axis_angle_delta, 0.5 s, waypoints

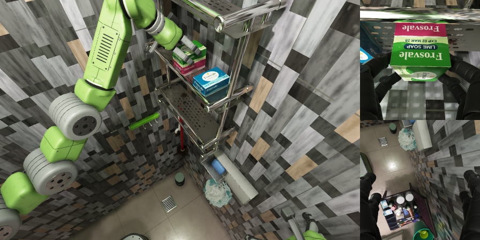R 673 -207 1382, 28 24 -93, 94 -25 23, 126, tips 18 -74 147, 18 74 147, -18 74 147, -18 -74 147. L 762 335 1554, 66 0 -75, 1 100 0, 59, tips 19 37 146, 18 -37 146, -18 -37 146, -18 38 147. Camera 465 -111 1892, 29 52 -80, 85 -53 -3

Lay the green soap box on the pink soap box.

right position: 0.0 0.0 0.0; rotation: 0.16 -0.99 -0.02 0.1
left position: -1.1 0.0 0.9; rotation: -0.42 -0.90 0.10 0.2; gripper: 7.7; thumb: 0.0 1.0 0.0; index: 0.0 -1.0 0.0; middle: 0.0 -1.0 0.0; ring: 0.0 1.0 0.0
